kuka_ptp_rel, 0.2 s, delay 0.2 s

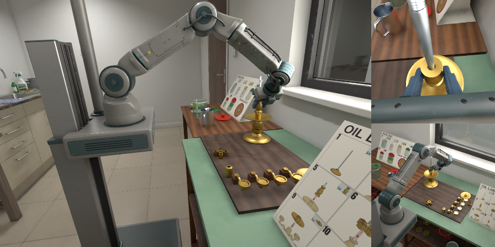R joints 3 54 -9 78 57 70 51, 672 72 187, 1 71 -71, 100 -1 0, 35. Torso joints 605. Base. Camera 224 -772 422, 10 94 -32, 99 -13 -6

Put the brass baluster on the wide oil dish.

GRIP(49.4)
